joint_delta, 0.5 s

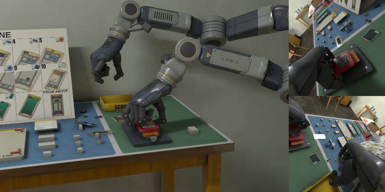R joints 32 79 -58 42 82 -73 -41, 686 -258 104, 0 0 -100, 73 69 0, 30, tips 16 16 108, 16 79 108, 6 43 74, -10 40 66, -22 39 60. L joints -59 58 50 63 -56 -70 23, 596 -68 19, 0 0 -100, -99 -14 0, 28, tips 16 -17 108, 16 -77 109, 6 -44 75, -10 -40 66, -22 -39 60. Torso joints 489. Camera 704 916 375, -10 -96 -26, -99 11 -1

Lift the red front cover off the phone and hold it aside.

R501500500502500500501501t500500500i500500500m500500500r500500500l500500500 L500504498504499495497483t502474494i504525489m500500494r500500495l501500496
